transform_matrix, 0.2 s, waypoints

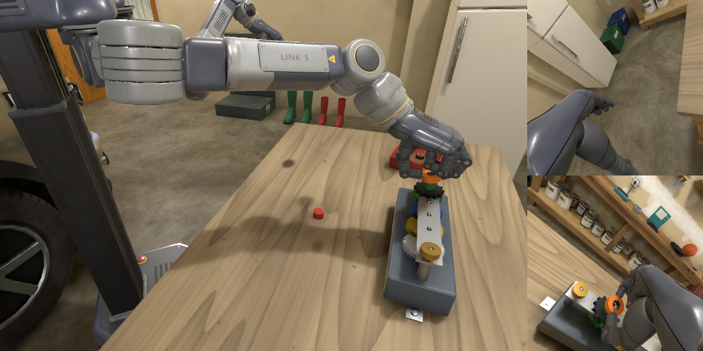R 577 -575 120, 12 -12 -99, 76 -63 17, 14, tips 18 26 106, 17 66 108, 6 45 63, -10 43 56, -22 41 51. L 541 133 187, 0 0 -100, -100 0 0, 96, tips 15 12 123, 21 -106 124, 4 -106 125, -13 -107 122, -28 -104 102. Base. Camera 174 -912 429, 25 81 -53, 95 -32 -5
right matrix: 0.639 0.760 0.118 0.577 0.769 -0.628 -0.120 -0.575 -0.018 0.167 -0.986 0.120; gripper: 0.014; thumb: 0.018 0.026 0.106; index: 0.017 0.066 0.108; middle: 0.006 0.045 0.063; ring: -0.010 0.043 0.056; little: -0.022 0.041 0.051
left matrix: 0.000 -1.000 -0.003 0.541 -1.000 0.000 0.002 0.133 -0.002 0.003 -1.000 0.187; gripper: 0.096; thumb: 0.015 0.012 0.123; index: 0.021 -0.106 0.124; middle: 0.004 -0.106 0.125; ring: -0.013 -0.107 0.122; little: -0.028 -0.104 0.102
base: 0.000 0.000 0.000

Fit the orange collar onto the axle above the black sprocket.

right matrix: 0.634 0.762 0.129 0.577 0.773 -0.622 -0.128 -0.575 -0.017 0.181 -0.983 0.113; gripper: 0.000; thumb: 0.018 0.033 0.104; index: 0.018 0.060 0.105; ring: -0.010 0.044 0.055; little: -0.021 0.041 0.051
left matrix: 0.000 -1.000 -0.003 0.542 -1.000 0.000 0.003 0.133 -0.003 0.003 -1.000 0.187
